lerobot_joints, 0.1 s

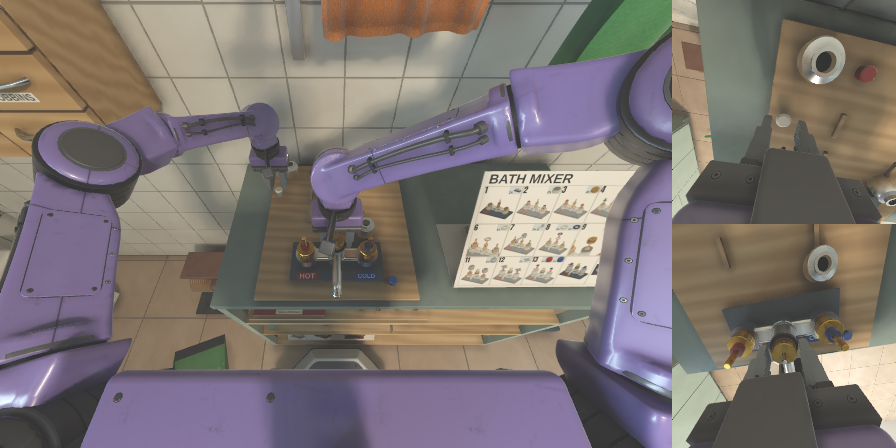R joints 133 8 52 110 -35 -63 91, 394 -2 134, 0 0 -100, 1 -100 0, 42. L joints 107 17 43 62 -31 -75 51, 628 177 62, 0 0 -100, 1 -100 0, 34. Torso joints 686. Base. Head 0 57. Camera 120 0 628, 54 0 -84, 0 -100 0
{"right_j1.pos": 132.9, "right_j2.pos": 8.4, "right_j3.pos": 51.6, "right_j4.pos": 110.5, "right_j5.pos": -34.5, "right_j6.pos": -63.4, "right_j7.pos": 90.6, "right_grip.pos": 45, "left_j1.pos": 106.5, "left_j2.pos": 16.6, "left_j3.pos": 43.3, "left_j4.pos": 61.8, "left_j5.pos": -31.5, "left_j6.pos": -75.4, "left_j7.pos": 51.1, "left_grip.pos": 36, "t1.pos": 685.7, "forward.pos": 0.0, "left.pos": 0.0, "turn_left.pos": 0.0, "pan.pos": 0.0, "tilt.pos": 57.3}

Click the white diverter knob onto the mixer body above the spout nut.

{"right_j1.pos": 124.8, "right_j2.pos": 13.7, "right_j3.pos": 58.4, "right_j4.pos": 110.3, "right_j5.pos": -42.0, "right_j6.pos": -71.8, "right_j7.pos": 58.3, "right_grip.pos": 45, "left_j1.pos": 106.4, "left_j2.pos": 16.6, "left_j3.pos": 43.3, "left_j4.pos": 61.7, "left_j5.pos": -31.5, "left_j6.pos": -75.3, "left_j7.pos": 51.0, "left_grip.pos": 36, "t1.pos": 686.9, "forward.pos": 0.1, "left.pos": 0.0, "turn_left.pos": 0.0, "pan.pos": 0.0, "tilt.pos": 57.3}
